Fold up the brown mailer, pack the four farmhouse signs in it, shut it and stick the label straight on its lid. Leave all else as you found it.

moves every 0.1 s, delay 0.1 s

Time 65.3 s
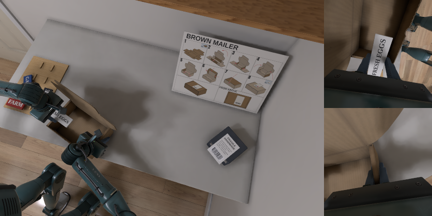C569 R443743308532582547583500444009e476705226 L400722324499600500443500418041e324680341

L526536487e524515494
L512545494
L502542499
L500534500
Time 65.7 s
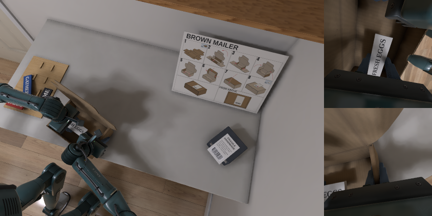C569 R443743308532582547583500444009e476704226 L409738319499600500444500417041e336686338

L499521501
L499508501
hold
L500500500
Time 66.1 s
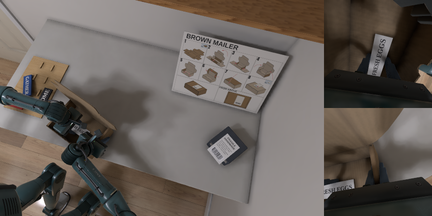C569 R443743308532582547583500444009e476704226 L409745319500600500444500417041e336691338

L500500500500500500517
hold
hold
hold
L500499500
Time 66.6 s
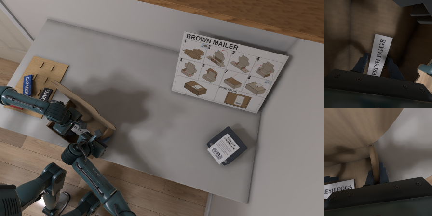C569 R443743308532582547583500444009e476704226 L409745319500600500444500417058e336691338

L500483500
L500463499
L498452500
L494452502
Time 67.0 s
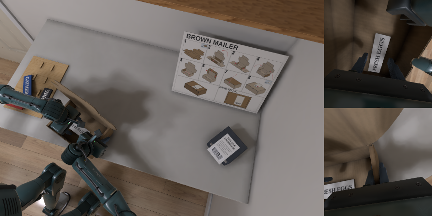C569 R443743308532582547583500444009e476704226 L409738319500600500444500417058e336688338

L480463512e480481505
L465480522e463488509
L454492530
L451499531
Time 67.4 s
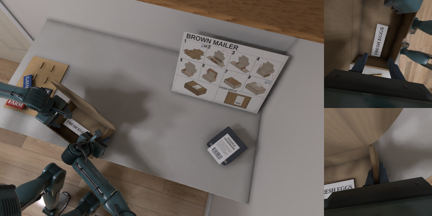C569 R443743308532582547583500444009e476704226 L401722324500600500444500417058e328680340

L451500532
L452500531
L452501532500502501500
L453502533500505501500e456504494
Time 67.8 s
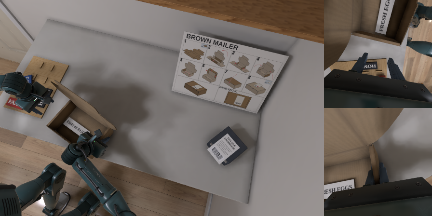C569 R443743308532582547583500444009e476704226 L379721338500600500444500417058e305682342

L455503535500513500500e460503492
L459506537500522500500e465505491
L462508539500528500500e471504491
L465509538500532501500
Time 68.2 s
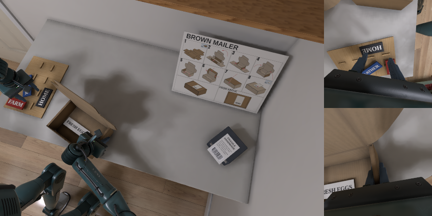C569 R443743308532582547583500444009e476704226 L360723353501600500429500430058e287684339

L466509538500534501500
L467509536500533500500
L477506525501523500500
L492503510501510500500
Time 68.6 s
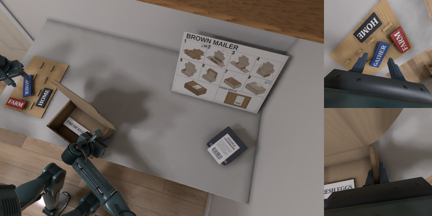C569 R443743308532582547583500444009e476704226 L345727370500600499404500471058e279686336

hold
hold
hold
hold
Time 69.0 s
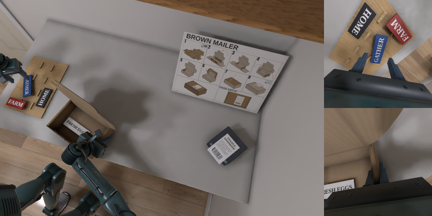C569 R443743308532582547583500444009e476704226 L343727372500600500402500479058e278687335

L499516499498499493500
L498532498496499488500
L499536498496499491500
L502531498498499495500
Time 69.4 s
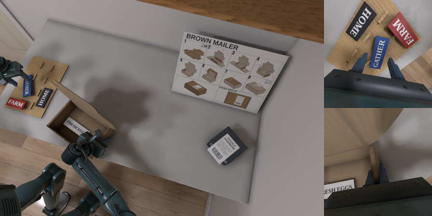C569 R443743308532582547583500444009e476704226 L342736372511599497403510478058e274690333

L502518499
L500506500
hold
L500500500
L500500500500500500460
